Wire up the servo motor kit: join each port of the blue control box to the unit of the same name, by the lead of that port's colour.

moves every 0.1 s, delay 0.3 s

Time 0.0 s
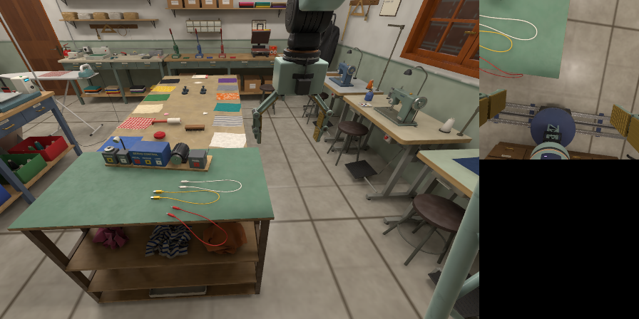C536 R537581394500600500600500505176e546443289

hold
B500502500
B500507500
B500515500
B500523500
B500531500
B500538500
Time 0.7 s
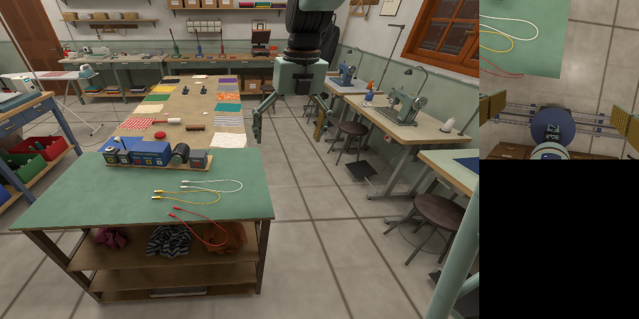C536 R537581394500600500600500505176e546443289

B500544499
B500549499
B500555499
B500559500
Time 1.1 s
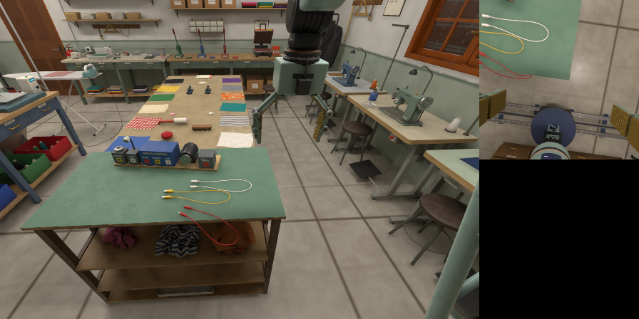C536 R537581394500600500600500505176e546443289

B500563500
B500566500
B501568499
B501570499
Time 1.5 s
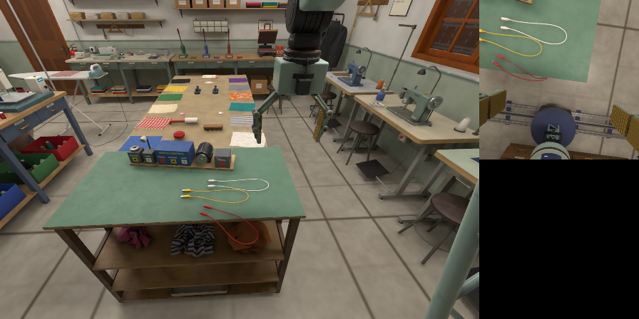C536 R537581394500600500600500505176e546443289

B500570499
B499569500
B500568500
B500566499
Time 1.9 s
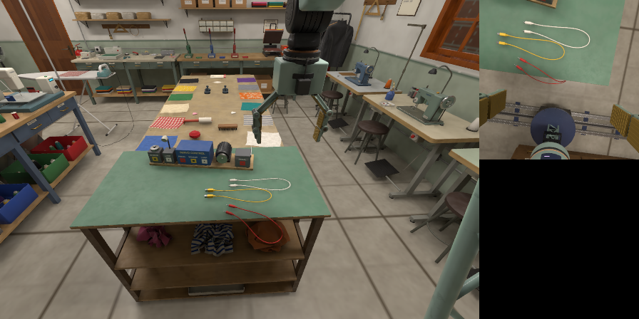C536 R537581394500600500600500505176e546443290

B500564499
B500560500
B500555500
B500549500
